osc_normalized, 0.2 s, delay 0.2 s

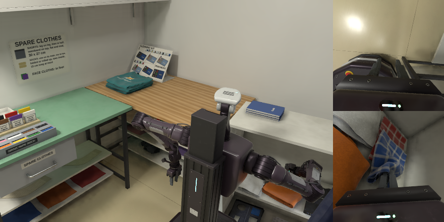R 601 -192 477, 27 73 -63, 66 34 67, 5. L 146 359 401, 0 0 -100, 100 0 0, 41. Base. Camera -1071 -521 1661, 71 56 -43, 63 -78 2

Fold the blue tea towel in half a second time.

[0.065, 0.043, 0.139, 0.037, -0.147, 0.115, 0.92, 0.000, 0.000, 0.000, 0.000, 0.000, 0.000, 0.26, 0.000, 0.000, 0.000]
